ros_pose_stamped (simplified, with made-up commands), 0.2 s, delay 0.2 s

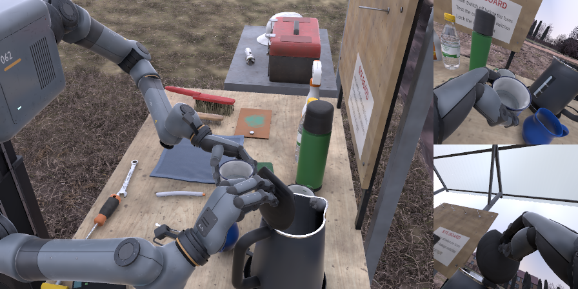R 669 -215 289, 76 62 -16, 14 9 99, 6, tips 18 36 123, 24 55 125, 6 61 125, -13 50 121. L 591 36 112, 33 -76 -56, -92 -40 1, 74, tips 16 -3 124, 28 -93 125, 6 -95 124, -17 -91 121. Camera 685 -755 761, -14 81 -56, 99 17 -1
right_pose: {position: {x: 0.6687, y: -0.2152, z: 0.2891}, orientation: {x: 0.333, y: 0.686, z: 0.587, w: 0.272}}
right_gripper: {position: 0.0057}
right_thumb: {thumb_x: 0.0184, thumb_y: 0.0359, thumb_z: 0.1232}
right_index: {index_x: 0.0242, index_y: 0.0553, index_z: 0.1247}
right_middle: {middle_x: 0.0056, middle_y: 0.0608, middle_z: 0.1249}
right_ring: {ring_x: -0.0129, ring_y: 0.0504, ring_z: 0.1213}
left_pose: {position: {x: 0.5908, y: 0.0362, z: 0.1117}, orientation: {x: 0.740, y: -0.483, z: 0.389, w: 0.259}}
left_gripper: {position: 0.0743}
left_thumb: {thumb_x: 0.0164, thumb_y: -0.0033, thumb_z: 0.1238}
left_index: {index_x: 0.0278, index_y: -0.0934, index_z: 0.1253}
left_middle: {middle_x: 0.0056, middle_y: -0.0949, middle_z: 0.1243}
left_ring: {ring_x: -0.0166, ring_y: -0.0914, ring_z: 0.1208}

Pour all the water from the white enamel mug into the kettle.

right_pose: {position: {x: 0.6696, y: -0.2162, z: 0.2889}, orientation: {x: 0.330, y: 0.683, z: 0.591, w: 0.276}}
right_gripper: {position: 0.0000}
right_thumb: {thumb_x: 0.0175, thumb_y: 0.0649, thumb_z: 0.1112}
right_index: {index_x: 0.0223, index_y: 0.0334, index_z: 0.1136}
right_middle: {middle_x: 0.0056, middle_y: 0.0403, middle_z: 0.1133}
right_ring: {ring_x: -0.0130, ring_y: 0.0503, ring_z: 0.1213}
left_pose: {position: {x: 0.6242, y: 0.0158, z: 0.1965}, orientation: {x: 0.737, y: -0.491, z: 0.385, w: 0.260}}
left_gripper: {position: 0.0592}
left_thumb: {thumb_x: 0.0206, thumb_y: -0.0427, thumb_z: 0.1181}
left_index: {index_x: 0.0263, index_y: -0.0748, index_z: 0.1258}
left_middle: {middle_x: 0.0056, middle_y: -0.0823, middle_z: 0.1237}
left_ring: {ring_x: -0.0157, ring_y: -0.0834, ring_z: 0.1209}
